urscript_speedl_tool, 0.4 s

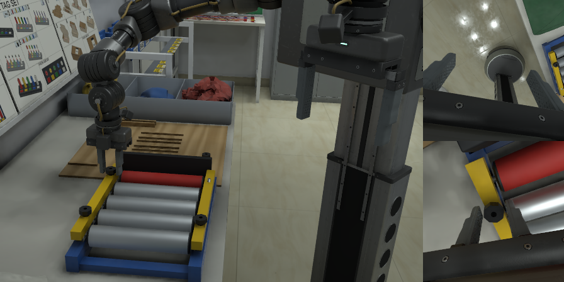R -255 591 1170, 0 100 0, 97 0 -23, 37. L 178 219 591, 0 100 0, -68 0 73, 110. Base. Camera 691, 1 39 92, 100 -3 0

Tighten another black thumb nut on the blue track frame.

speedl(in_tool([-0.001, 0.000, -0.001, 0.00, 0.00, -1.97]), a=5) # right
rq_move(170) # right
speedl(in_tool([0.000, 0.000, 0.000, 0.00, 0.00, 0.00]), a=5) # left
rq_move(0) # left
set_base([0.000, 0.000, 0.000])
